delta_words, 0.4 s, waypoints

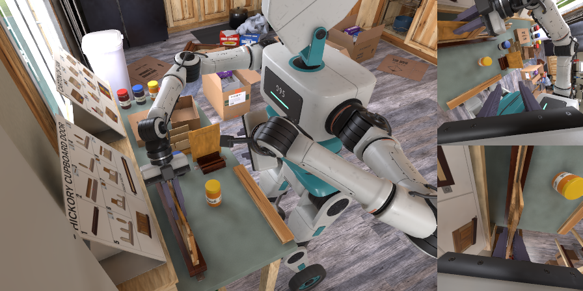R -144 732 487, 21 87 -45, 91 -1 42, 14. L 48 549 580, -18 71 68, -17 -71 69, 48. Base. Camera 1705, -3 69 72, 100 4 0

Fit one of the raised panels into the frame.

R right 1 down 13 away 1 close 14 L right 0 B500500500
